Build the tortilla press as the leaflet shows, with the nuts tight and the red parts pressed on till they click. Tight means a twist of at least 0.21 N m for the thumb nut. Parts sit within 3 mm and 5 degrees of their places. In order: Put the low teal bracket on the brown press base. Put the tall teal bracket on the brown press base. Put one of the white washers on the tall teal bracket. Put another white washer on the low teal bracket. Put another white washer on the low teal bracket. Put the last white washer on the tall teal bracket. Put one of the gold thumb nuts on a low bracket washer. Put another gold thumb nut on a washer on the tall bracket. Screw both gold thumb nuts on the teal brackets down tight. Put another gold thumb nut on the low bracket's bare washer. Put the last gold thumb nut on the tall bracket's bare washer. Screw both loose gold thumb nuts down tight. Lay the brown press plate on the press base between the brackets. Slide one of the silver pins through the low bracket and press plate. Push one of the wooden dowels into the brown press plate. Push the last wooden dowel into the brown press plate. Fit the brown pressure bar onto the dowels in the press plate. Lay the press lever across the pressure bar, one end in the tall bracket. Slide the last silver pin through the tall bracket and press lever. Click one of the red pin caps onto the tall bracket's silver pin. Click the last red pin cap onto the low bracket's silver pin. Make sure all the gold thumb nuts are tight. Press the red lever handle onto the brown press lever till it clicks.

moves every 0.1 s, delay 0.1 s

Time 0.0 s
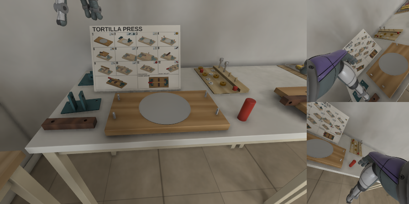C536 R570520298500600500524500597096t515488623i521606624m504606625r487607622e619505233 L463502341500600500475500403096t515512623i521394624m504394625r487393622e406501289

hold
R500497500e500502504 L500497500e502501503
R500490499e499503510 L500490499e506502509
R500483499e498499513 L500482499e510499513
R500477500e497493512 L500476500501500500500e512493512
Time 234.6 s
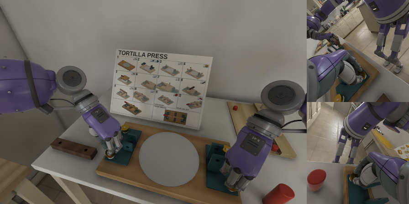C536 R556588294500600501433500426012t515533624i523560625m506561627r490540566e612530257 L468588317499600500409499542012t515467624i524440626m507439626r490460566e393525284

R500503500499461499500 L500502500500452499500
R500504501500465499500 L500503500500458499500t500499500
R500505500500479500500 L501504500500475499500
R500505500500507500500e502500498 L501505500500507499500
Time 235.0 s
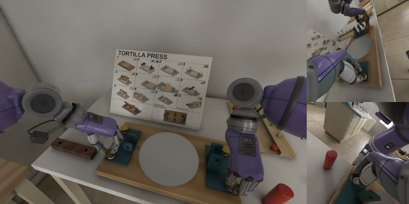C536 R556589294500600500489500401011t515533624i523560625m506560626r490540566e603530268 L468589317499600500405499468011t515466625i523440626m506440626r490460566e385528271

R500506500500527499500 L500507500500531500500m501499500
R500507501500537500500i501501500 L499507500500545501500
R500507501501544500500 L499507500499554501500
R500507502501549500500i501502501e524502469 L499507500499558501500t500501500m500497501
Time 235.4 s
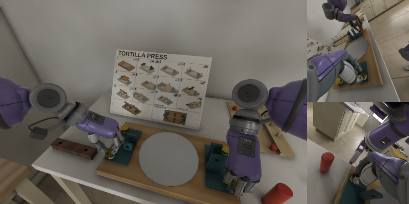C536 R555590294500600500462499407010t515533624i523559625m506559625r490540566e607531265 L468590318500600501400500501010t515466624i523440625m506442624r490460566e387528276

R501507503500550500500e525500464 L499507500499560501500i501500500
R501505503500551500500e523500462 L499505500499561501500m500497502
R501502502500550499500i500502501e522497459 L499501501499561501500
R501499502i500502501 L499498501499534500500m500497502
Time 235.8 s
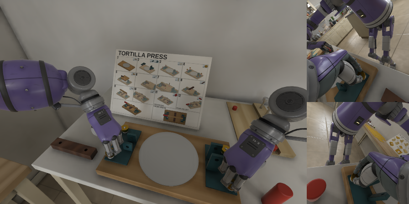C536 R555589294500600500410500456011t515533624i524559625m507560625r490540566e617531250 L468590318500600501437500578010t515466624i524441625m506441624r490460566e401526293

R500497502500490500500 L500496500500487500500i500499500
R499496501500462500500 L499495500500453501500e470498473
R498497500500453500500i499499500 L499497500500443500500m500501500e464499464
R499499500500453500500 L500499500500442499500
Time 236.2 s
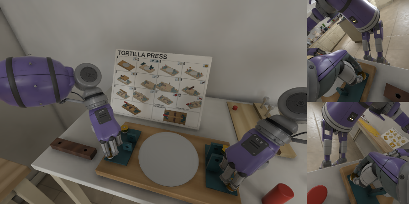C536 R555588294500600500412500452012t515533624i524561626m506560626r490540566e616530251 L468589317499600500433499574012t515466624i524440625m506438626r490460566e400526292

R500500500500454500500i500499499e477500532 L500500500500443499500i500501500
R500500501500455500500 L500500500500445499500m500501499
R500502500500461500500 L501502500500452499500
R500504500500466500500e484499517 L501503500500458499500
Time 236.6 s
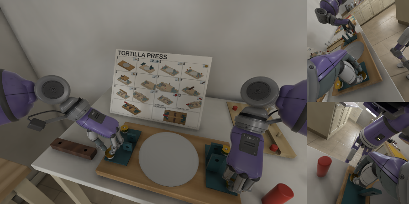C536 R555588295500600500464500407012t515533624i524560625m506560626r490540566e607530264 L468588318499600500400499499012t515466624i524440625m506440626r490460566e387527275

R500505500500481499500 L501504499
R500506500500508499500 L500505500500509499500
R500506500500528500500 L500507500500533500500i500499500
R500507501500537500500 L500508500500545501500e516496528
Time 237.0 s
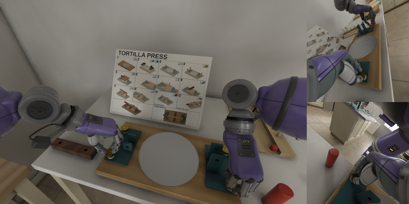C536 R555589294500600500486500401011t515533624i524560625m506560625r490540566e604530268 L468589318500600500404501471011t515466624i524441625m506440625r490460566e385529271

R501506502500544500500 L499507500499553501500i500498501e522493536
R501506502500548500500e524501469 L498507501499557501500m500499501
R501506502500549500500e523500466 L499507501500559501500i500497502
R501504503500550499500e523499462 L499505501500561501500
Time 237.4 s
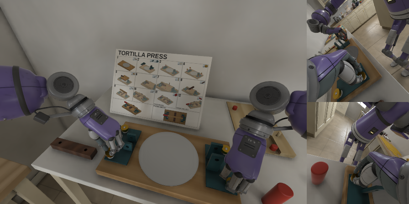C536 R555589294500600500432500426011t515534624i524560625m506559624r490540566e612531258 L468589318501600500409500542011t515467624i523441625m506441625r490460566e393526285

R501501503500550499500e520498462 L499502501500560501500
R501498502500528500500m500502502 L499500501499534501500i501497501
R501495502500489501500i499498500m500502502 L500497501499486501500
R499495501500463500500i499497500 L499496500500453501500
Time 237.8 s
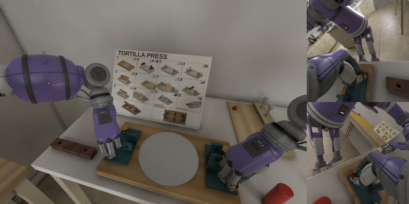C536 R555589294500600500402501478012t515534624i524562625m507560625r490540566e619530244 L468589317500600500462500593011t515467624i523440626m506440625r490460566e407524298

R498497500499453500500i500499500m500499500e478499539 L499497500500442500500i500501500
R499499500499452500500m500499499 L500499500500441499500i500501499
R500500500500453500500 L500499500500442500500
R500501500500455500500e478498527 L500500500500445499500
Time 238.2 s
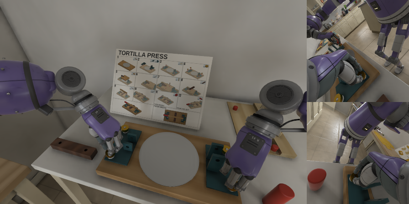C536 R556588294500600500434500425011t515533624i524559625m507560626r490540566e612530258 L468588317499600500408499540012t515466624i524440626m506440625r490460566e393526284

R500502500500462499500 L501501500501453499500
R500504501500465499500e482496519 L501503499501457500500i500501500
R500506500499482500500e490492511 L501504499500478499500
R500505500500509500500e502492498 L500505500500510499500
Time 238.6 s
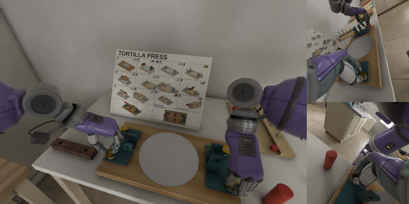C536 R556589295500600500489500401011t515533624i524559625m507560625r490540566e603530268 L468589317499600500405499467012t515467624i524440625m506440625r490460566e385528271

R500506500500528500500e511499489 L499507501500533500500
R500507501500537500500i500502501e517507481 L500508501499544501500e515495529
R500506501500543500500 L499508500499552501500e523496536
R500506502501547500500i500503501 L498508500499557501500i500498501e530497541
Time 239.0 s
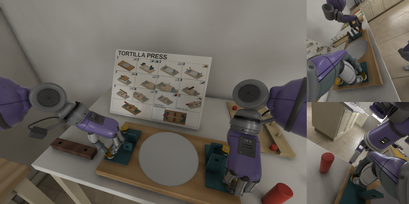C536 R555590294500600500461500408010t515533624i524558625m506559625r490540566e607528265 L468590318500600501400500502011t515467624i523441625m506441625r490460566e388527277

R500507502501549500500i500503501 L498507500499560501500e536497543
R500506502500550500500i500503501 L499506501500560501500e539498541
R500504503500551500500 L499504501500561501500i501498501m501498500e542496538
R500502503500540500500i500503501m499501501 L499503501499548501500m501498501
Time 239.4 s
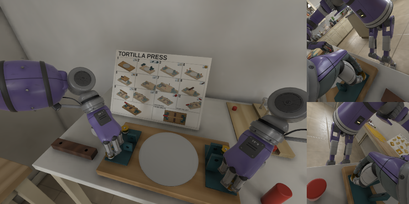C536 R555590294500600500411500455011t515533624i524559625m507559625r490540566e617529251 L468590318501600501436500577011t515467624i523441625m506441625r490460566e401526294

R501502503501521501500 L500503502499525501500
R500502502i499502501
R499502501500502500500 Li501498501m499500500
Rm501500500 L499503501
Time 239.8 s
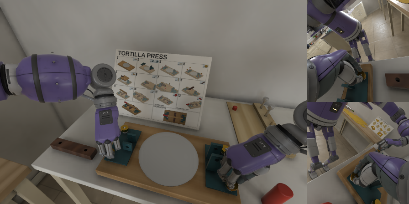C536 R555589294500600500401500489012t515533624i523560626m506560625r490540566e621529242 L468589318500600500475500597012t515467624i524441625m507440625r490460566e410525300

Li501497501
R501501501500490500500 L499501501500487500500
R501497501500470500500i501501501 L499498501501464500500
R499496500500457499500 L500496500500447500500e464500469
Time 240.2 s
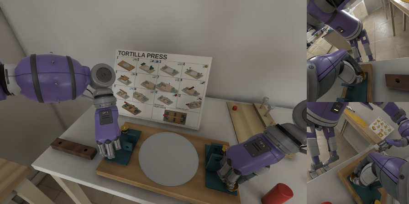C536 R555589294500600500402500483012t515533624i523562626m507560625r490540566e620529243 L468589318500600500467500594012t515467624i524441625m506440625r490460566e408525299

R499497500500453500500i501498499 L500497500500441499500i500499500e461499462
R500498500500453500500i500498499e477499536 L500498500500441499500i499502499
R500499500500453500500 L500499499500442499500
R499499501500456499500 L500499500500447499500
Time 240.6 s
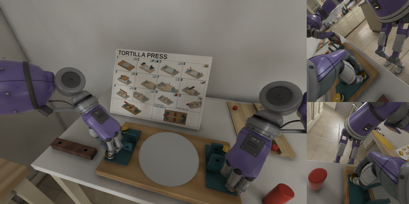C536 R556588294500600500441500419011t515533624i524560626m507560625r490540566e609529261 L468588318499600500404499528012t515467624i524439625m506440625r490460566e390526279

R499503501499461499500e480499523 L500503500500453499500
R500504501500466500500 L500504500500457499500
R500505500 L501504500500478499500
R500506499500508500500 L501504500500510499500
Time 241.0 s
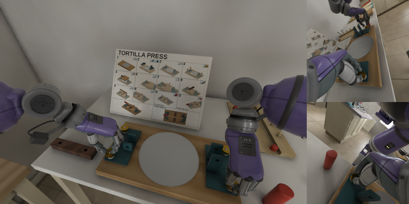C536 R555589294500600500489500401011t515533624i524560626m507560625r490540566e603529268 L468589317499600500405499468012t515467624i524440625m506440625r490460566e385528270

R501506500500528500500e511502489 L500507500500533500500
R501506501500538500500e518502480 L499508500499545501500
R501506502500544499500e521503475 L499507500499553502500i501498501m501499501
R501506502500549499500e523503470 L499507500499559501500
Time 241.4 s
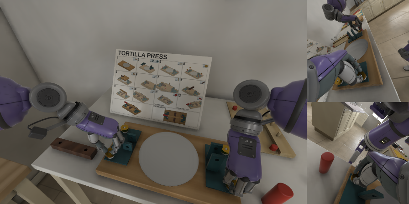C536 R555590294499600500461500408011t515533624i524560626m507559624r490540566e607530264 L468590318501600501400500502011t515467624i523441624m506441625r490460566e388527277

R501506502500550500500e523502466 L499507500499560501500i501498502
R501503502500551500500m499501502 L499505500500562501500m500499501e540503541
R501500502500549500500 L499502501500560501500i501497502e539503535
R501497502500525500500m499501502 L499499501499530501500
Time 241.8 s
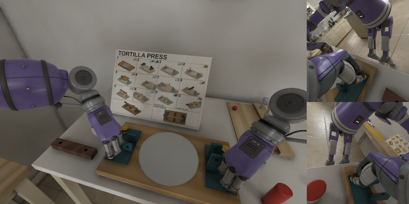C536 R555590294500600500410500457011t515534624i524560626m506560624r490540566e617530250 L468590318500600501438500579011t515467624i523442625m507440625r490460566e402526294

R501495502500485500500m500501502 L499497501499481501500i501497501
R499495502500461500500i499498499 L499497500500451500500
R498498500499453500500m501499499e478500538 L499498500500442500500i500500499e462500463
R499499500500452500500 L500498500500441500500i499501499
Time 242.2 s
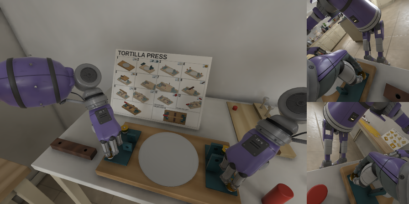C536 R556588294500600500413500451012t515534624i524560626m506561627r490540566e616530251 L468589317499600500432499573013t515467624i524439627m506440626r490460566e400527292

R500500500500453500500i500501500 L501499500500442499500
R500501500500456499500e478498527 L500500500501447499500
R500503500500461499500 L500502500501453499500
R500504500500466499500 L500504499500458499500
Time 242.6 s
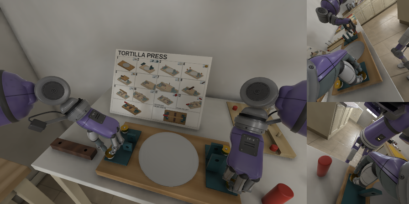C536 R555588294500600501465500406011t515533624i523560625m507560625r490540566e607530264 L468589318499600500400499497012t515467624i523440626m506440626r490460566e387528275

R500505500499484500500 L501504499500480499500
R500505500499511500500e503500497 L500505500500512499500
R500506500500529500500e513501487 L500507501499534500500
R500506501501538500500e518503481 L500508500499545501500i501500500m500499500e517496528
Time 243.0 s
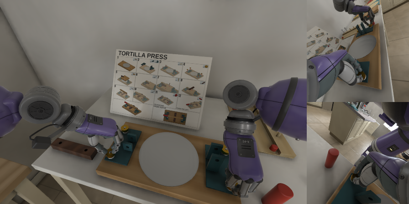C536 R555590294500600500485500401011t515533624i523559625m507560625r490540566e604530268 L468590318500600501404501473011t515467624i523441625m506441625r490460566e385529271

R500506502500544500500i501501501e521504475 L499508500499553501500e523495537
R500506502500547500500e523504469 L499508501499558501500i501498501e530496542
R501506502500549499500m499501501e524503465 L499507501500559501500e535498541
R501504502500550499500e523500462 L499505501500560501500e540498540
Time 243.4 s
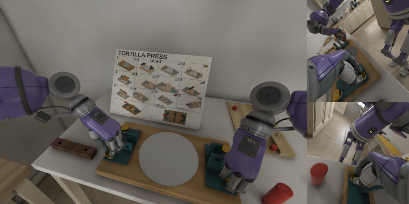C536 R555590294500600500431500428011t515533624i524559625m507560625r490540566e612530258 L468590318501600500411500545011t515467624i524442625m506441625r490460566e394527286

R501501502501550500500e521498459 L499502501500561501500e541498537
R501498503501525501500i500501501 L499499501499530501500i501498501
R500496502500486501500 L499497501499482501500i501498501
R498496501500460500500 L499496501500451500500
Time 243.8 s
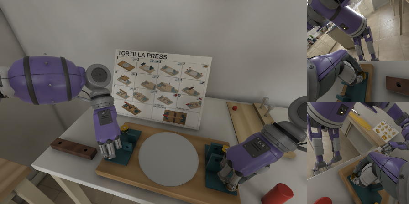C536 R555589294500600500402500478012t515533624i524561626m506560626r490540566e619530244 L468589317500600500462500593012t515467624i524441625m506440625r490460566e406526298

R498497500500452500500m501499500e478498538 L499497500500441500500i499500500e462500463
R500499499500452500500i500499499 L500498499500441500500
R501500500500453499500 L501499499500442499500i499501499
R500501500500456499500e478498527 L500501500500447499500
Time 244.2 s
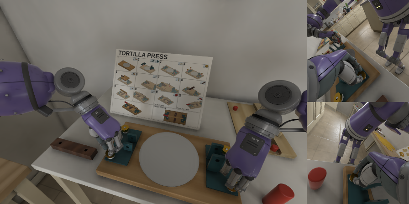C536 R556588294499600500436500423011t515533624i524560626m506560626r490540566e612530258 L468588317499600500407499537012t515467624i524439626m506440625r490460566e393526283

R499503500500461500500 L500502500500452499500
R499504500500465500500 L501503500501457500500
R500505500500484499500 L501504500500480499500
R500505500500511499500e503500497 L501505500500513499500
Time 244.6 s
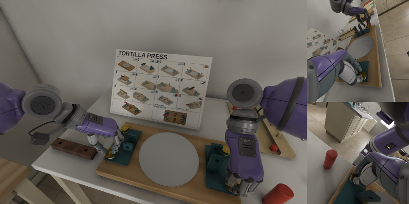C536 R555589294499600500490500400011t515533624i524559625m507560626r490540566e603530268 L468590317499600500406499466012t515467624i523440625m506440625r490460566e385529271

R501506501500529500500e512501488 L500507501500534500500
R501507502500538500500e518504481 L499507500499546501500i501499501e517495527
R501506502500544500500m500501501e521504475 L499507500499553501500e523494536
R501506502500548500500e524503469 L499507500499557501500m500499501e531496540
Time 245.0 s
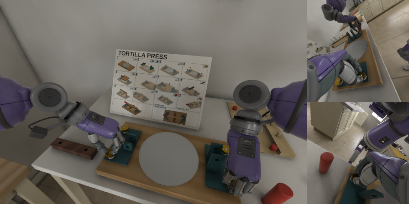C536 R555590294500600500460500409011t515534624i524559625m507559624r490540566e607530264 L468590318500600501400500504011t515467624i523441625m506441625r490460566e388527277

R501506502500550499500i499500500m499502501e524502464 L499507500499561501500e536498544
R501504502500550499500m499502502e523501462 L499506500500561501500e539499540
R501502502500550500500e521499460 L498504500500560501500i502498501e540498535
R501501502500537501500 L498502500499544501500i501498501
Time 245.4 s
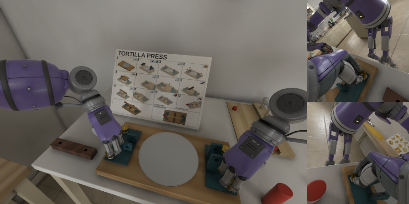C536 R555590294500600500409500458011t515534624i524560625m506560624r490540566e617530250 L468590318501600501439500579011t515467624i523441625m506442624r490460566e402526294

R501501502500518501500i500499500m500502502 L499502501499521501500m500497502
R500502502500505500500
Lm500496502
Ri500498500m500502502 L499502500i500501500
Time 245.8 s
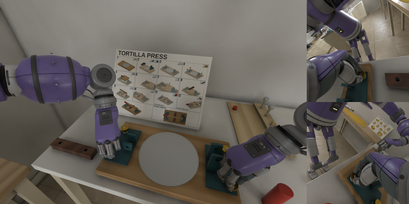C536 R555590294500600500401500489012t515534624i524561626m506559625r490540566e621530242 L468590318501600500474500597011t515467624i524439626m506442624r490460566e409525300

R500499501500488500500 L499500500500485501500m501495502
R500496502500469500500m501502502 L499496500500461501500i499501499
R499495501500456499500i499497499e482498537 L499495500500446500500e464499467
R499497500500451499500i500499499m500500499e477497540 L499497500500441499500m500499500e462499463
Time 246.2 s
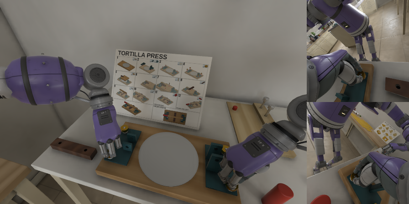C536 R555589294500600501405500468012t515534624i524560626m506561627r490540566e619531246 L468589317499600501450499586013t515467624i524440626m507439626r490460566e404526296

R500499500499452500500i500501500m500499499 L500498500500442499500m500502499
R500500500499453500500m500499499e475499534 L501499500500442499500
R500501500500457499500 L501500500500447499500m500502499
R500502500500461499500 L500502500500452499500
